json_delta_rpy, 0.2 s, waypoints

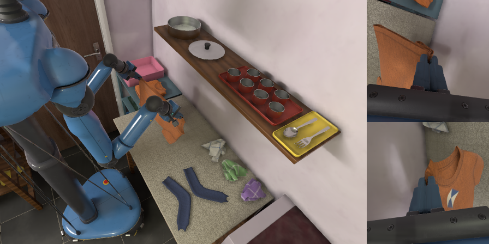R 509 -214 356, 67 5 -74, -74 -5 -68, 4. L 486 179 356, 68 5 -74, 73 4 68, 5. Base. Camera 35 -791 1147, 44 50 -75, 80 -59 7

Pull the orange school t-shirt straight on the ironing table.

{"right": {"position": {"x": 23.1, "y": 1.2, "z": 5.4}, "rotation": {"roll": 0.2, "pitch": -1.7, "yaw": 0.0}, "grip": 0.00}, "left": {"position": {"x": 23.2, "y": 1.3, "z": 5.6}, "rotation": {"roll": 0.1, "pitch": -1.6, "yaw": 0.0}, "grip": 0.02}, "base": {"forward": 0.1, "left": 0.0, "turn_left": 0.0}}
